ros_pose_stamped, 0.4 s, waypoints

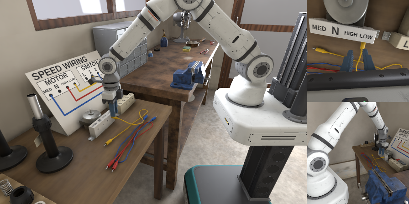R 658 48 75, 1 0 -100, -14 -99 0, 21. Camera 479 738 514, 0 -87 -49, -100 0 0
pose: {position: {x: 0.6575, y: 0.0485, z: 0.0746}, orientation: {x: -0.998, y: 0.069, z: -0.006, w: 0.002}}
gripper: {position: 0.0214}

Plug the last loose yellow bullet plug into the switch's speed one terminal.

pose: {position: {x: 0.6624, y: 0.1048, z: 0.0763}, orientation: {x: -0.981, y: -0.193, z: -0.004, w: -0.003}}
